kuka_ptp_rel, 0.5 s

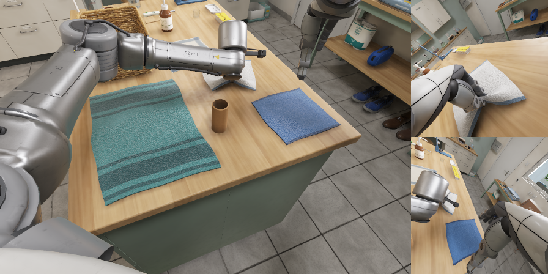R joints 97 39 -64 93 -112 91 -107, 622 20 246, 0 0 -100, 100 0 0, 104, tips 9 -10 133, 25 112 135, 7 113 135, -11 113 131. L joints 72 47 -81 87 43 -68 86, 801 226 23, 4 2 -100, -95 -32 -4, 0, tips 17 -40 135, 26 -54 136, 9 -56 137, -11 -52 132. Torso joints 697. Camera 127 33 511, 59 26 -77, 41 -91 0

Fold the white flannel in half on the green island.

L: PTP_REL {A1 -2.45, A2 7.37, A3 1.15, A4 12.18, A5 1.03, A6 2.48, A7 -5.40}
